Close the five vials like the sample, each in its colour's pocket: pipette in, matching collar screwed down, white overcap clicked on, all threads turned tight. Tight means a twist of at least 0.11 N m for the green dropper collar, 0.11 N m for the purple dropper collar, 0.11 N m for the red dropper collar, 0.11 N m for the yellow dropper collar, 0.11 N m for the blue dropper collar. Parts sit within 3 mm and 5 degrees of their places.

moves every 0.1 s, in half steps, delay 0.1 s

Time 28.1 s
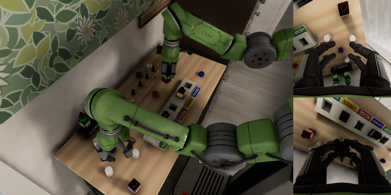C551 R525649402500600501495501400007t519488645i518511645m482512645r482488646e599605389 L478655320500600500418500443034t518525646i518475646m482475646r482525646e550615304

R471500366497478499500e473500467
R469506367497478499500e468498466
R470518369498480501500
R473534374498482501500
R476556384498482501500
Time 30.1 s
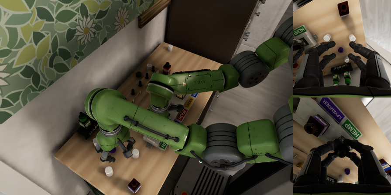C551 R513674351499600500520500402007t519488645i518511645m482511645r482488646e588613373 L478656320500600500418500443034t518525646i518475646m482475646r482525646e550615304

hold
hold
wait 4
R501498502t499509496i501484493m501484493r501518492
hold
hold
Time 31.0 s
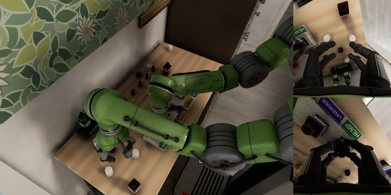C551 R513675351499600500520500402007t519488645i518511645m482512645r482488646e588613373 L478656320500600500418500443034t518525646i518475646m482475646r482525646e550615304

Ri501484493m501484493r501518492
Rt499507497i501488495m501488495r501514494
R503500501t500502499i500496498m500496498r500505498
Rt500499500i500501500m500501500r500499500
Rt500499500i500501500m500501500r500499500
Rt500498500i500502500m500501500r500498500
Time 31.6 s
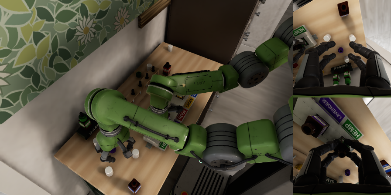C551 R513675351499600499520500402010t519486645i518512646m482513646r482486646e588613373 L478656320500600500418500443034t518525646i518475646m482475646r482525646e550615304

R504498502t500498500i500502500m500502500r500498500
R504492502t500494500i500507500m500507500r500494500
R504470502t500489500i500513500m500512500r500489500
R504444507t500492501i500511501
R508418526t500495501i500507501m500506501r500494501
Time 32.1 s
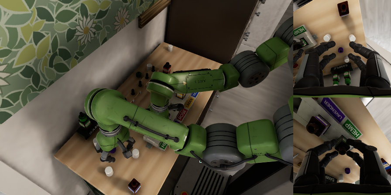C551 R513671351499600499520500402027t519478646i518521646m482521646r482479646e588613373 L478656320500600500418500443034t518525646i518475646m482475646r482525646e550615304

R512408554i500502501
R518434589
R524468616501498497500
R528492628
R527500631
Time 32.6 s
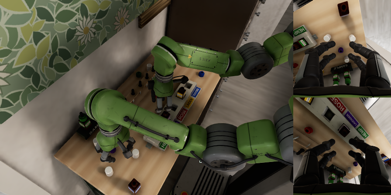C551 R517655372499600499521499402034t519475646i518525647m482525647r482475647e592609379 L478656320500600500418500443034t518525646i518475646m482475646r482525646e550615304

R527502631
R528502633
R528504633e511490531
R528506633
R527508634502498499500
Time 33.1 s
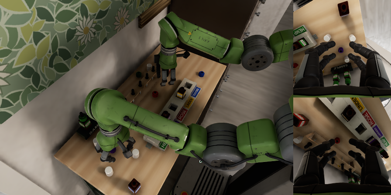C551 R524656407499600499521499402034t519475646i518525647m482525647r482475647e598608389 L478655320500600500418500443034t518525646i518475646m482475646r482525646e550615304

R527512631 L503500501
R526518629
R526526622
R521532597
R516534564
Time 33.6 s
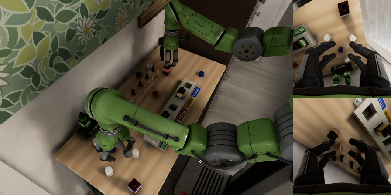C551 R530661440500600499522499402034t519475646i518525647m482525647r482475647e596607399 L478656320500600500418500443034t518525646i518475646m482475646r482525646e551615304

R509524532504500499500
R504510509
hold
hold
hold
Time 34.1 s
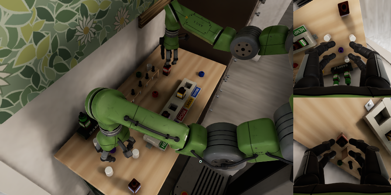C551 R531665446500600500522500402034t519475646i518525647m482525647r482475647e595608403 L478656320500600500418500443034t518525646i518475646m482475646r482525646e551615304

hold
R500514500500504500500
R500528500500508500500
R502538499500508500500
R502538499
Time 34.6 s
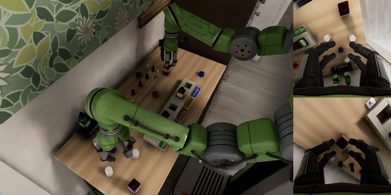C551 R531669446501600500518500402034t519475646i518525647m482525647r482475647e594609403 L478656320500600500418500443034t518525646i518475646m482475646r482525646e551615304

R502536499
R502530499
R503520498
hold
hold
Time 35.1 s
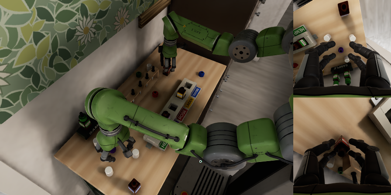C551 R531677446501600500517500402034t519475646i518525647m482525647r482475647e594611403 L478656320500600500418500443034t518525646i518475646m482475646r482525646e551615304

hold
Rt500505500i500494500m500494500r500506500
Rt500511500i500489500m500488500r500512500
Rt500512500i500488500m500488500r500513500
Rt500504500i500497499m500497499r500503499
Rt500505498i500492497m500492497r500508497
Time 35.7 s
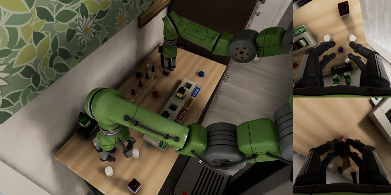C551 R531677446500600500517500402015t519485647i518516647m482515647r482485647e595611402 L478656320500600500418500443034t518525646i518475646m482475646r482525646e551615304

Rt500508497i500487495m500488495r500512495
R502488496t500506498i500490497m500491497r500509497
R502468492t500506498i500491497m500492497r500508497
R503450469t500507497i500490496m500491497r500510496
R506440436500498500500t500508497i500488496m500489496r500511496
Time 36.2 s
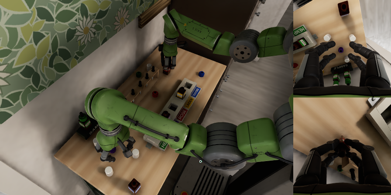C551 R531673445500600500517500402010t519487646i518513646m482512645r482488645e595611402 L478656320500600500418500443034t518525646i518475646m482475646r482525646e551615304

R507444406t500509496i500486494m500488495r500513494
R507454392498498501500t499510496i500485494m500486494r500515494
R508464386498496501500t499511495i500483492m500485493r500517492
R507472385499496498500
R507480385t500511495r500516493
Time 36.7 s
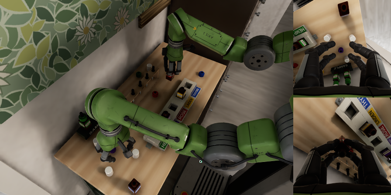C551 R532661419499600501520501402009t519487646i518512645m482511645r482489645e603610392 L478656320500600500418500443034t518525646i518475646m482475646r482525646e551615304

R507484385497498499500i500484493e524494472 Le498502501
R508496386497496499500
R508514389
R507532413
R504544449
